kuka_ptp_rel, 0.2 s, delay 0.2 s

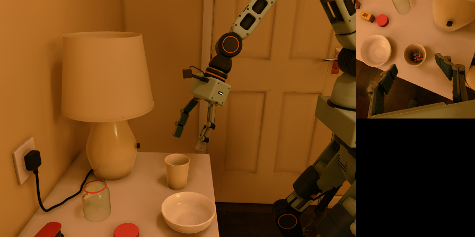R joints -4 29 12 113 15 14 -34, 565 184 942, 37 26 -89, 57 -82 0, 98. Torso joints 366. Camera 566 958 1296, 3 -93 -35, -100 -4 1

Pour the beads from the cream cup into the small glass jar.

PTP_REL {A1 -0.30, A2 1.09, A3 -0.23, A4 -0.90, A5 -0.16, A6 -0.17, A7 0.10}
